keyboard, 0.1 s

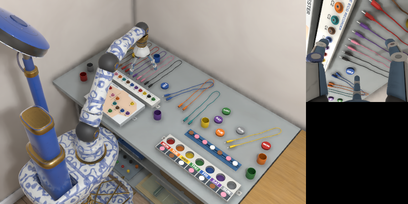R -44 1390 1606, -1 100 -1, 68 1 73, 142, tips 0 -82 147, 71 41 147, -71 41 147. Base. Camera 1487, 1 73 69, 100 -2 0

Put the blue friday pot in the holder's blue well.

B 10 -1 0.1
